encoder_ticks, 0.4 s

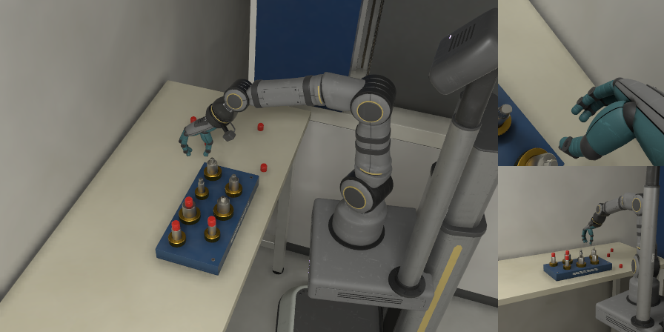R joints 35 -1 23 110 10 35 -15, 494 -56 125, 1 0 -100, 100 -5 1, 31, tips 12 18 104, 20 61 105, 5 61 105. Torso joints 416. Base. Camera 254 1010 1118, 7 -72 -69, -99 -12 2
2446,2032,2315,3299,2165,2443,1877,31,12,18,104,20,61,105,5,61,105,416,0,0,2048

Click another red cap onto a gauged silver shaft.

2497,2127,2240,3262,2128,2389,1884,31,13,17,104,20,61,105,5,61,105,416,0,0,2048
